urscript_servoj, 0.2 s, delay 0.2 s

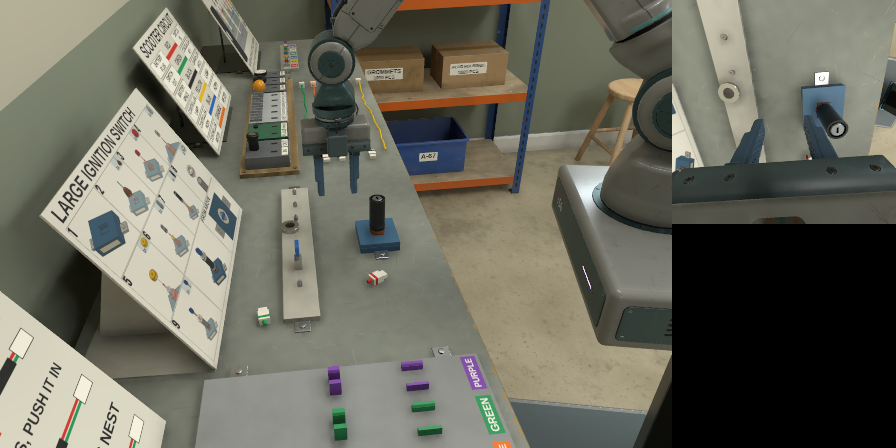R joints 23 36 20 108 -19 39 -96, 546 -61 107, 0 1 -100, -97 -25 0, 46. Torso joints 563. Base. Camera 404 759 567, 15 -83 -54, -99 -15 -4
servoj([0.4045, 0.6334, 0.3566, 1.8829, -0.3233, 0.6836, -1.6774])
rq_move(149)
set_torso([0.563])
set_base([0.000, 0.000, 0.0000])

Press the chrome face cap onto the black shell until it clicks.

servoj([0.3332, 0.8694, 0.3284, 1.5622, -0.3546, 0.7674, -1.6754])
